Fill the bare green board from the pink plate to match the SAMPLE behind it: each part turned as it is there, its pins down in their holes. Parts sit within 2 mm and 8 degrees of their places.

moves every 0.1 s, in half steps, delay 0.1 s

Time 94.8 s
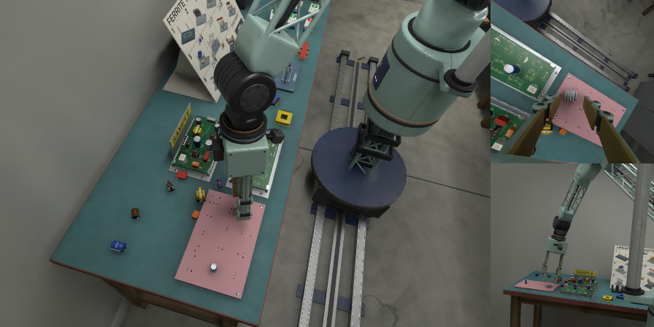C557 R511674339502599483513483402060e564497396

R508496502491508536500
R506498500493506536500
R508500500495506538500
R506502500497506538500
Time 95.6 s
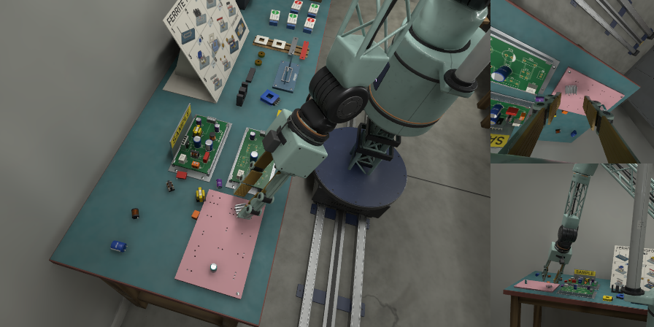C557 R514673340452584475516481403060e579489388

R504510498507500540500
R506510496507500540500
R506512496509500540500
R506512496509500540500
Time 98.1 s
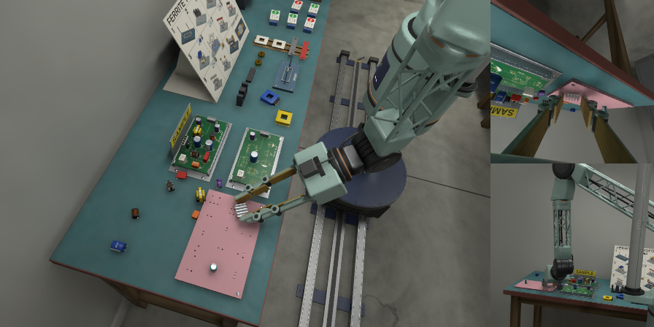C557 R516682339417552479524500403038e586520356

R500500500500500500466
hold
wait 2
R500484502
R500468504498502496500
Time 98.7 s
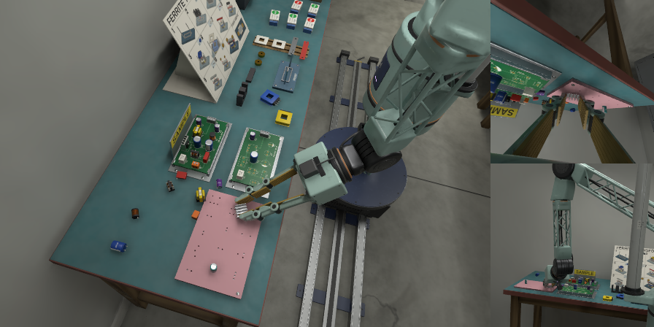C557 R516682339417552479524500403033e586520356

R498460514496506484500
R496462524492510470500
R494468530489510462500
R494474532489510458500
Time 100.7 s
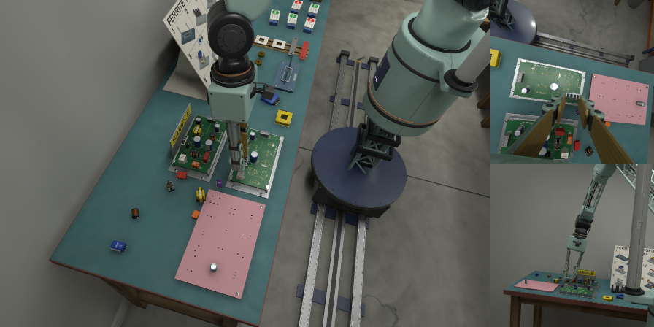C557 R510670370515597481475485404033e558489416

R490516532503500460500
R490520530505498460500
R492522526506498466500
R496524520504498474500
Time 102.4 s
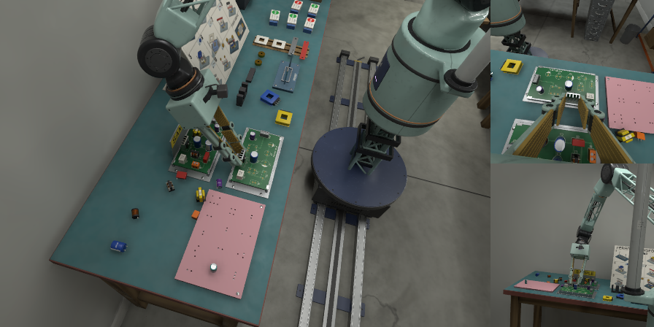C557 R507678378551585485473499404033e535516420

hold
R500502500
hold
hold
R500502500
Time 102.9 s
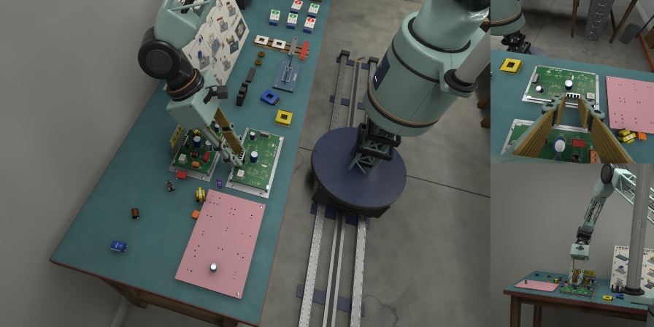C557 R507679378550585485473499404033e535517420

R500504500500500500513
R500504500
hold
hold
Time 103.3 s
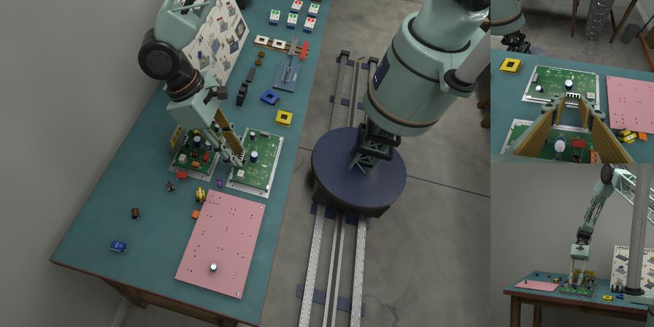C557 R507680378551585485473499404041e535517420

hold
hold
R500492500
R500482500500500500488
R500468500
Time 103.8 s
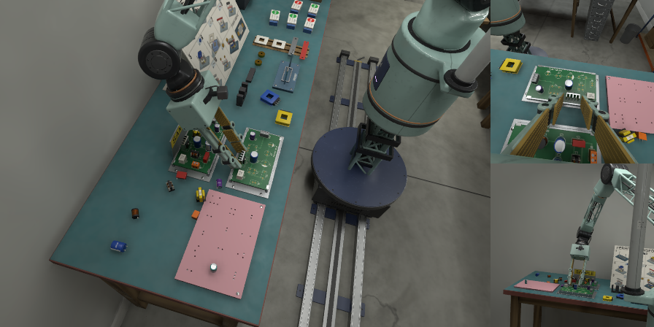C557 R507679378550585485473499404046e535517420

R500460500502502500500
R496460494508510504500
R492468488514522508500
R490482484518528510500
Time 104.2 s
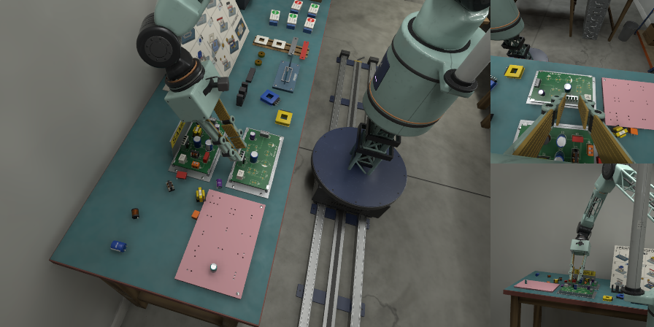C557 R507671378548587486468502405034e538511421

R488492484520530510500
R488498482520532512500
R488500482520532512500
R488502482520532514500
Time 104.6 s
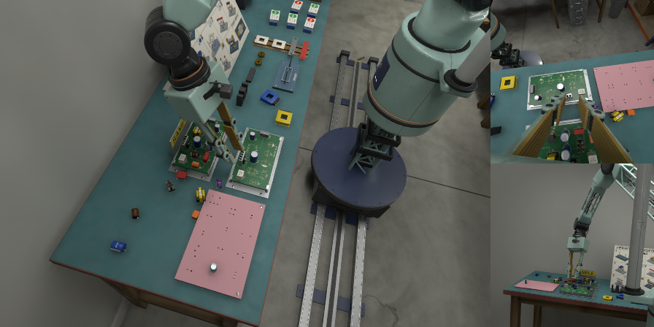C557 R504670374539591488448511416034e543506418

R488502482522530514500
R488502482522530514500
R488504480520532512500
R488508480520532512500
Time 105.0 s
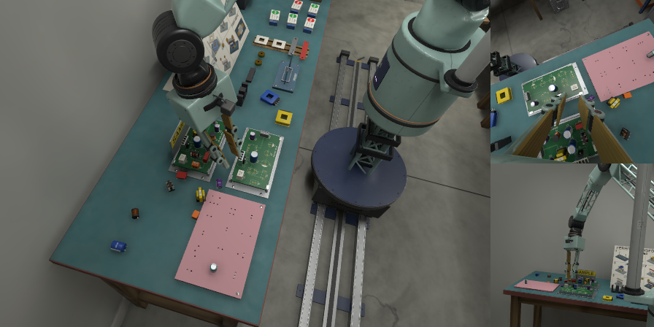C557 R502670371529596495429518432034e548503413

R488508482520532514500
R488508480520530514500
R488508482520530512500
R488510480522532512500
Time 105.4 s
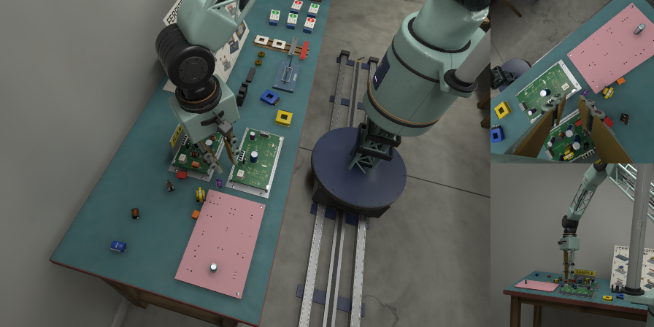C557 R499671367521598503414520452034e551503407

R486512480522532514500
R486510480520530514500
R488514482520530514500
R490514484518526512500
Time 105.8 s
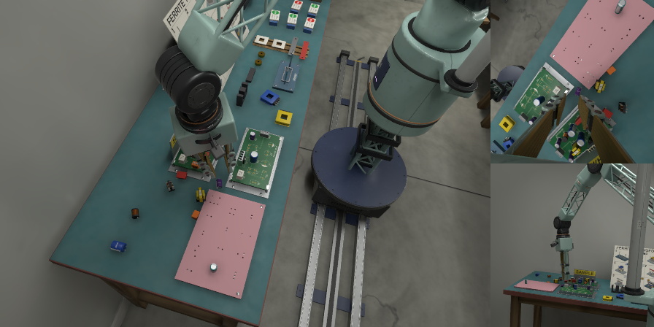C557 R496674363515598513405518476034e553507399

R492514486514520508500
R494510492508512506500
R496510496504506504500
R500504498502502502500
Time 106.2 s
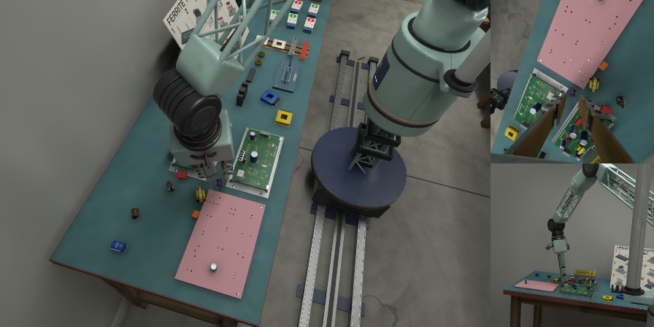C557 R495677361513597520402515490034e553512394

hold
R500502500
hold
hold
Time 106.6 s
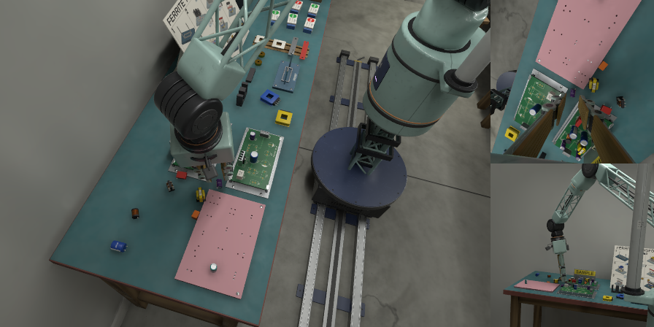C557 R495677360512597521401514491034e553513393

R502508500500500500488
R502518500
R504526500
R504526500
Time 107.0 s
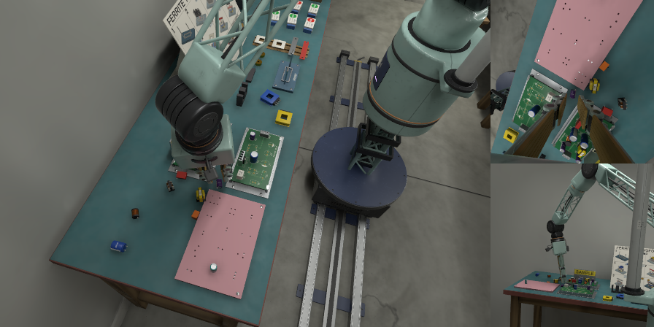C557 R495679361512597521401514491024e553514392

R504522500498502502500
R502518502
R502512502
R502508500
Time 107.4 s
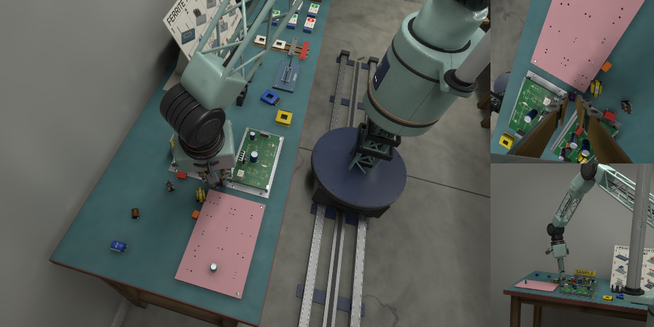C557 R496683361512597520401514491022e552516392

hold
R500500500
R500500500500500500478
hold
R500500500
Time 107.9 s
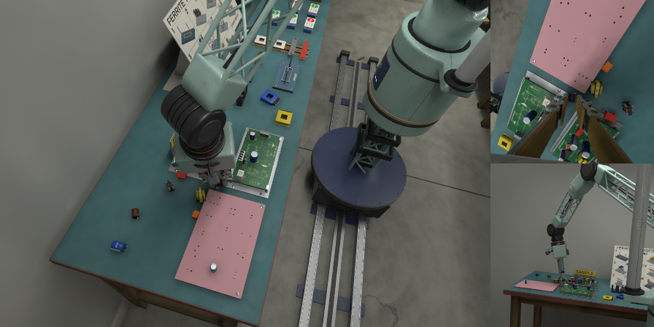C557 R496684361512597520401514491022e552516391

hold
hold
hold
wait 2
R500484500500498500500
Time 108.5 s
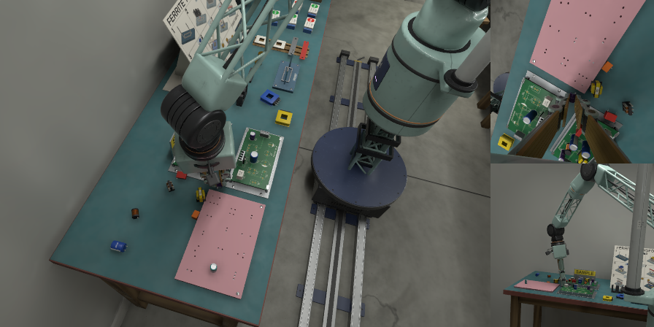C557 R496684361512597520401514491014e552516391

R502470498500494500500
R504460492500482500500
R508468486500468500500
R510474482500460500500
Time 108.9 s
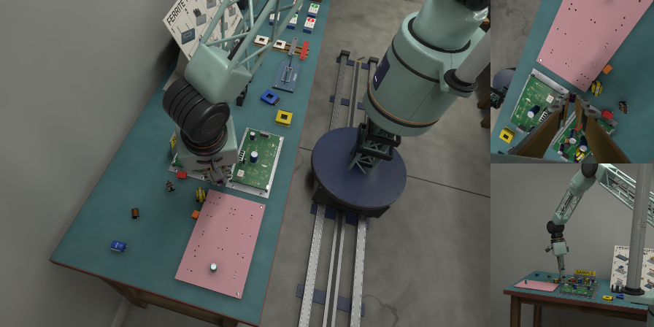C557 R496679360510597520402513483014e554513392

R510482484500460500500
R510488484500460500500
R510490484500462500500
R510492482500462500500
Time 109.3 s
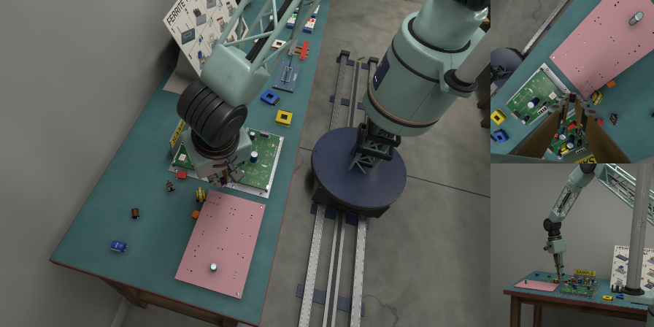C557 R498675356504597522411513455014e559508390

R510494482500460500500
R510496484500460502500
R510494486498460502500
R510494484498462500500
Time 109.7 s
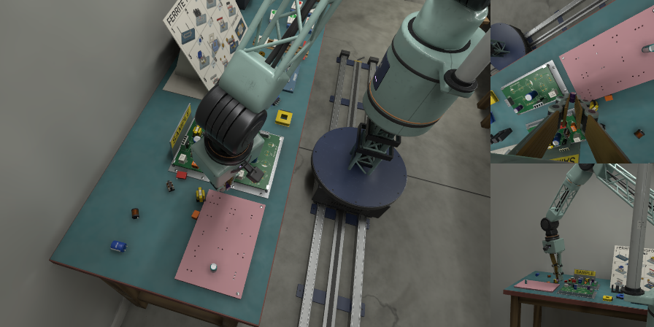C557 R500674353497597522427513433014e564506387

R510496484498460500500
R510498484498460500500
R510500486498460500500
R510500486498462500500
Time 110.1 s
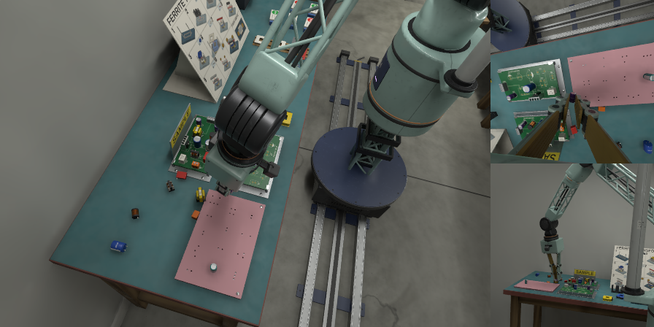C557 R502673350490598519450512414014e568502386

R510500484500462500500
R510498484500462500500
R508500484498460500500
R508502486498460500500
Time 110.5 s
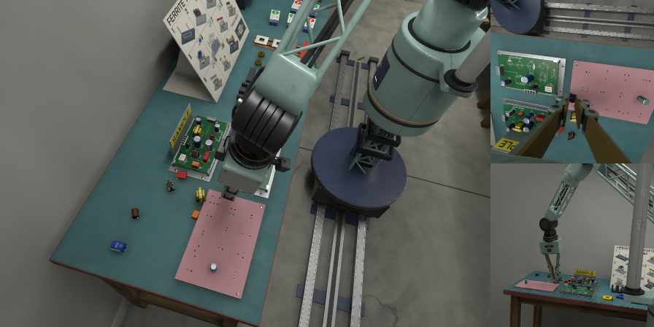C557 R504673346486598515475512404014e571500385

R510504486498460500500
R510504486498462500500
R508504486498462502500
R508504486498460500500
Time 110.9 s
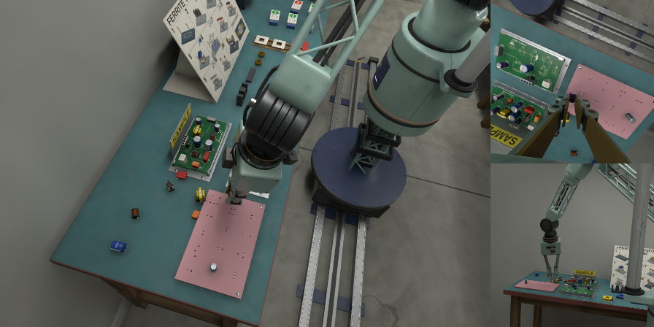C557 R506674343482598510503510401014e573498385

R510506486498460500500
R508510486498460500500
R508512486498462500500
R508512488498466500500
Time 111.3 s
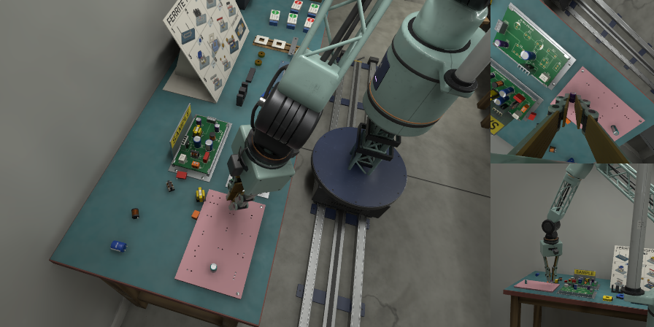C557 R508676340479598503531510406014e574496385

R506512490498474500500
R504514494498482500500
R502518496500486500500
R502518498
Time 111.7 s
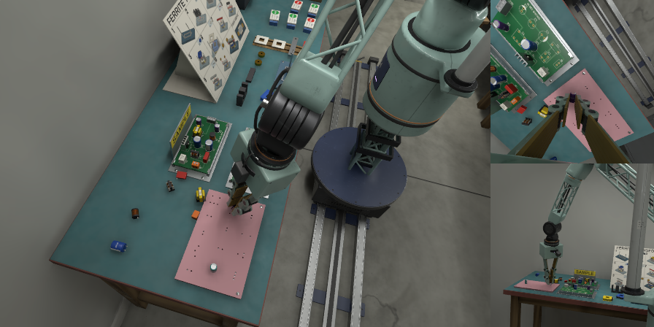C557 R509678339479598499547509412014e574497385

R500516498
R500512500
R500510500
hold
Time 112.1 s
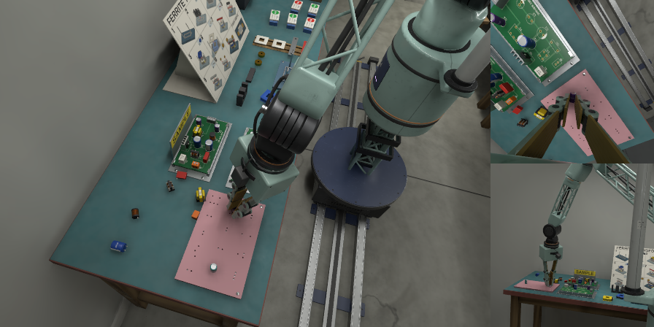C557 R509681338479598499549510413014e573499384

hold
hold
R500500500500500500510
R500500500500500500508
hold
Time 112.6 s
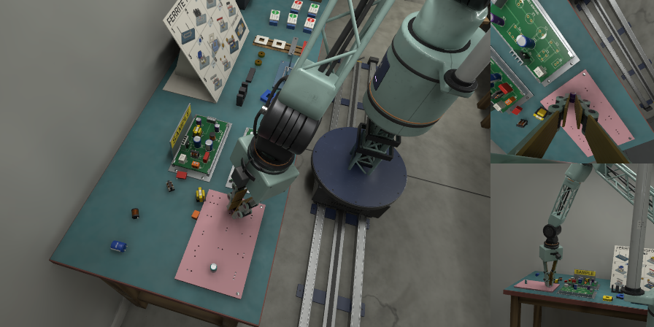C557 R509682338479598499549510413014e572500384

hold
hold
hold
hold
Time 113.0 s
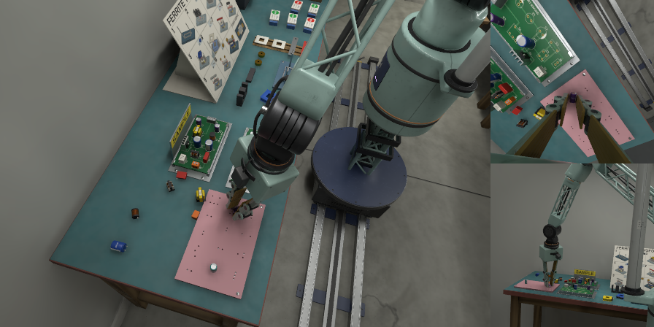C557 R509682338479598499549510413023e572500384

hold
R500486500500500500519
R502472500496500500500
R504468502484502502500
R502478506472504504500
R502486508464504509500
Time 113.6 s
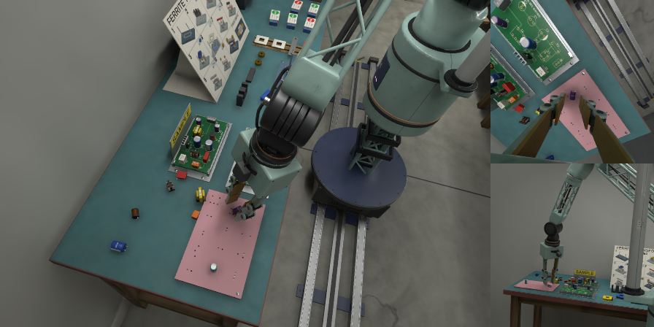C557 R509677338478597495549506413042e574496386

R504490508462504511500
R506494506462504517500
R508500506466506520500
R510504506470506524500
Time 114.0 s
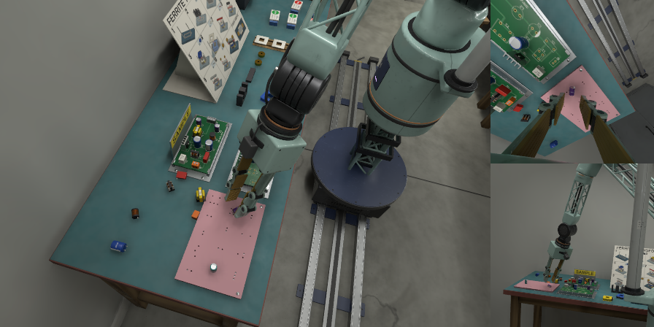C557 R509675339470591472546488412042e572490395

R506502506474506528500
R506502506478504532500
R506502504485504536500
R504504502489504538500
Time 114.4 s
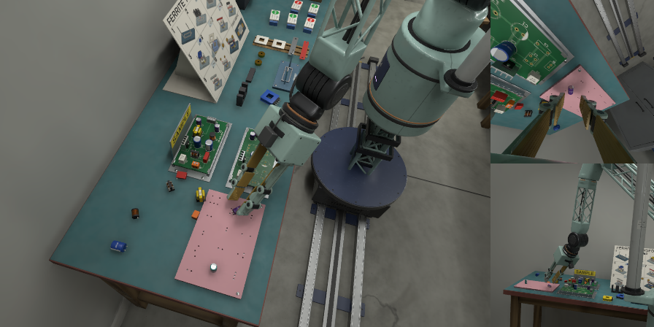C557 R512675341453577457546481413042e570494392

R506506500493502540500
R506508502497502540500
R504510500501502540500
R504508500501502536500
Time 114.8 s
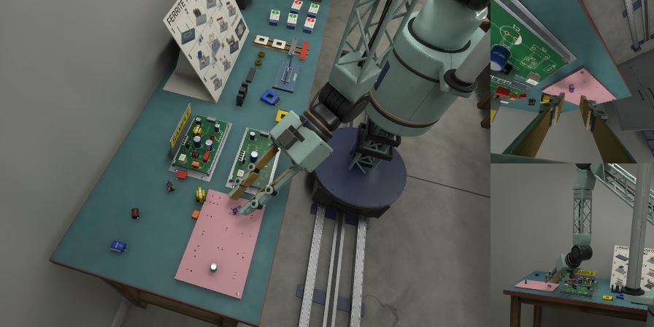C557 R513676341435560454549488414042e568507380

R502508498500502530500
R502508500500502520500
R502508498502502512500
hold
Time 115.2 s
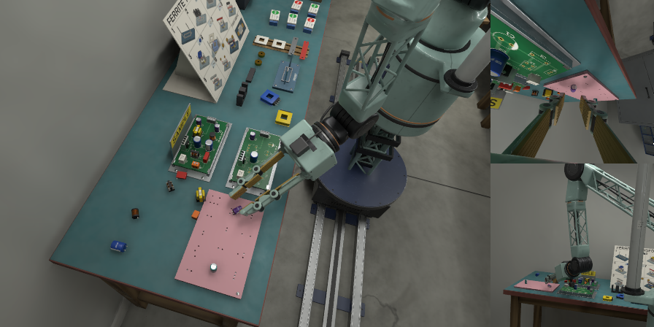C557 R513677341424547454551498414042e568520370

R500504498500500504500
hold
hold
hold
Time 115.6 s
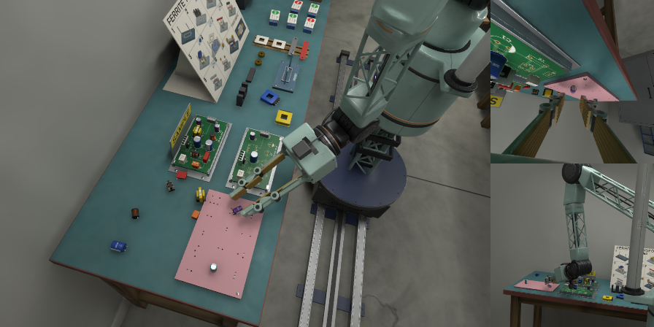C557 R514678341423545455550500414042e569523368

hold
R500510500500500500484
R500520502
R498524500
R500518500
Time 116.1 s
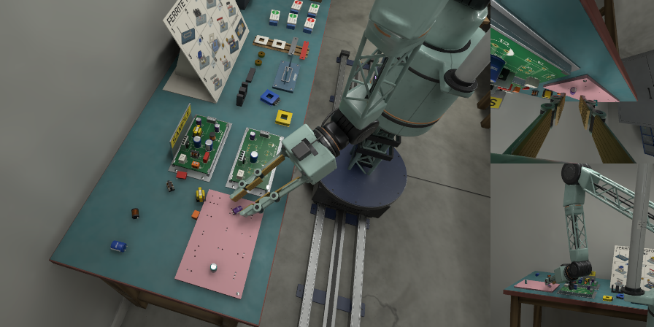C557 R514680341423545455550500414031e568525367

R500510500
R500508500
hold
hold
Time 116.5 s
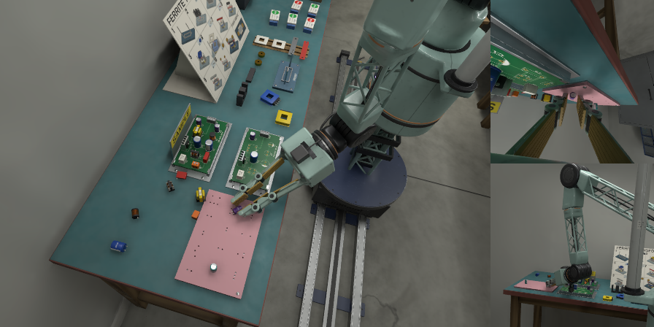C557 R513682341423544455550500414026e567528366

R500500500500500500474
R500500500
hold
hold
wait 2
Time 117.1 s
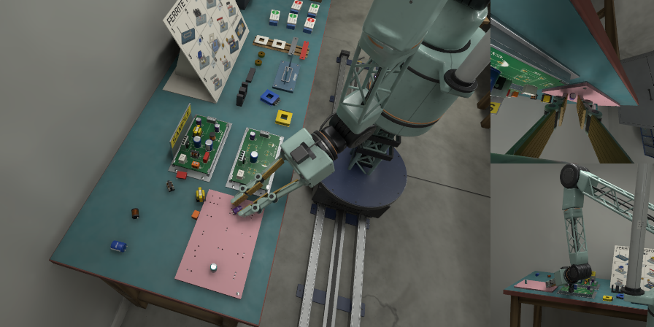C557 R513683341423544455550500414026e567528366

hold
hold
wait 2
R500484500
R500468502502500498500
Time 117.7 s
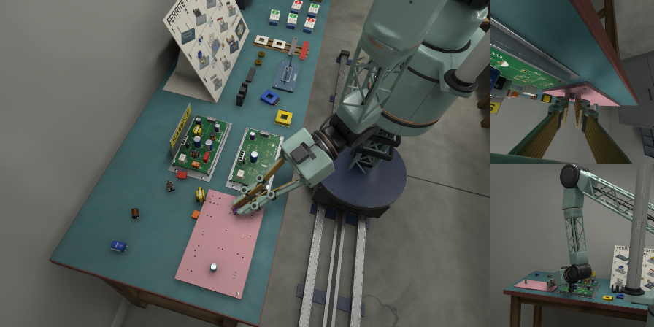C557 R513683341423544455550500414014e567528366

R506452514506498490500
R510446528512496482500
R515450540518492474500
R519464546522490468500
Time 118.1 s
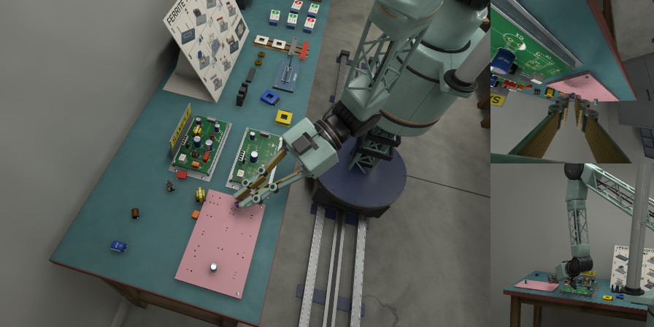C557 R514674344425550456551501414014e570515372

R521476550524488466500
R521482550526488468500
R519486550528486468500
R519488548528484468500
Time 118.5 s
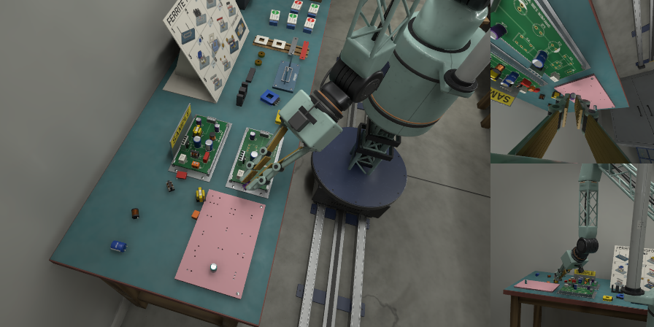C557 R518669353440569460557503418014e573492391

R519490548528484470500
R517492548528482472500
R517496544530482474500
R515498544530482474500
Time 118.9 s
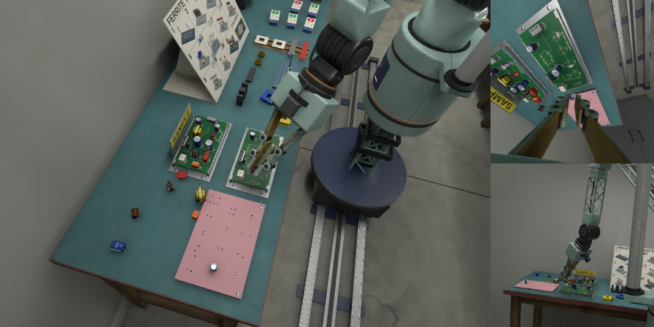C557 R522667363459586469567505426014e577479405

R517498540530482476500
R515498540530480478500
R515502538530480480500
R513504536532480480500
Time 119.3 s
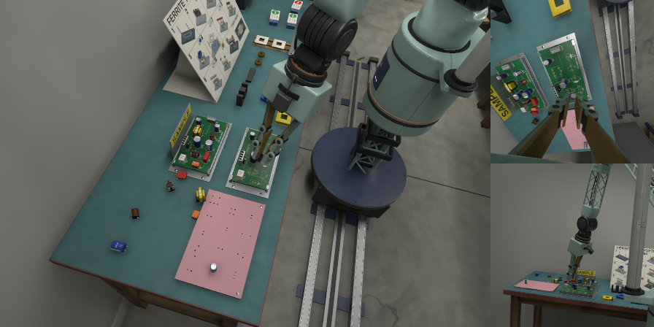C557 R525666371477596482577507437014e579475410

R511504536532482480500
R510506534532482480500
R510508532532480480500
R512510530532480482500
